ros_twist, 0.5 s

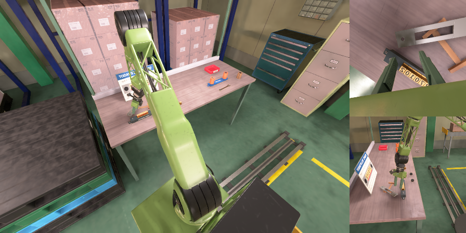R 860 -105 67, 20 27 -94, 65 -76 -8, 54. Base. Camera 2 145 886, 53 -42 -73, -62 -78 0

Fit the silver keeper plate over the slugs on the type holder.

twist: {linear: {x: 0.035, y: -0.012, z: 0.001}, angular: {x: -0.14, y: 0.03, z: -0.69}}
gripper: {position: 0.054}
cmd_vel: {linear: {x: 0.000, y: 0.000}, angular: {z: 0.000}}
